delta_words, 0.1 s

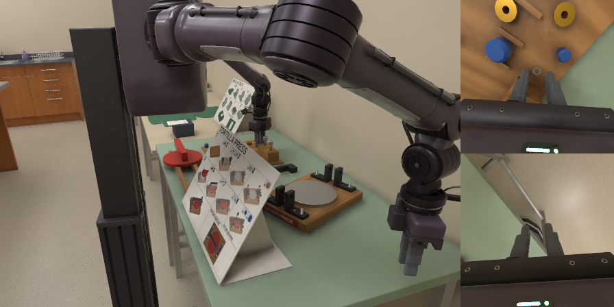R 321 428 507, -1 100 0, -19 0 -98, 22. L 125 537 1469, 0 100 0, 68 0 73, 25. Base. Camera 1396, -1 37 93, 100 2 0

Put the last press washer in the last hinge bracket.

R right 0 L left 1 down 15 near 1 tipaway 0 B500500500
